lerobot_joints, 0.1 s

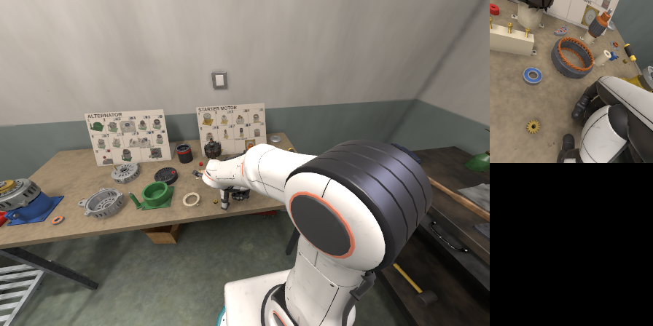R joints -25 2 129 -49 50 77, 489 124 2, -14 12 -98, 76 -63 -18, 18, tips 24 39 155, 25 94 156, 9 62 106, -15 57 94, -31 55 85. Torso joints 430. Base. Camera 24 142 655, 74 -13 -66, -17 -98 0
{"j1.pos": -24.7, "j2.pos": 1.7, "j3.pos": 129.2, "j4.pos": -49.3, "j5.pos": 49.8, "j6.pos": 76.8, "grip.pos": 13, "thumb_x.pos": 23.9, "thumb_y.pos": 38.5, "thumb_z.pos": 154.7, "index_x.pos": 24.6, "index_y.pos": 94.1, "index_z.pos": 155.6, "middle_x.pos": 8.6, "middle_y.pos": 61.5, "middle_z.pos": 105.8, "ring_x.pos": -14.6, "ring_y.pos": 57.1, "ring_z.pos": 93.8, "little_x.pos": -30.6, "little_y.pos": 55.3, "little_z.pos": 84.9, "t1.pos": 430.1, "forward.pos": 0.0, "left.pos": 0.0, "turn_left.pos": 0.0}

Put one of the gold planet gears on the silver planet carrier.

{"j1.pos": -24.8, "j2.pos": 1.1, "j3.pos": 129.0, "j4.pos": -48.9, "j5.pos": 50.7, "j6.pos": 75.8, "grip.pos": 13, "thumb_x.pos": 23.4, "thumb_y.pos": 38.2, "thumb_z.pos": 153.8, "index_x.pos": 24.5, "index_y.pos": 94.8, "index_z.pos": 156.3, "middle_x.pos": 8.6, "middle_y.pos": 61.6, "middle_z.pos": 106.0, "ring_x.pos": -14.7, "ring_y.pos": 57.2, "ring_z.pos": 93.7, "little_x.pos": -30.2, "little_y.pos": 55.2, "little_z.pos": 85.1, "t1.pos": 430.0, "forward.pos": 0.0, "left.pos": 0.0, "turn_left.pos": 0.0}
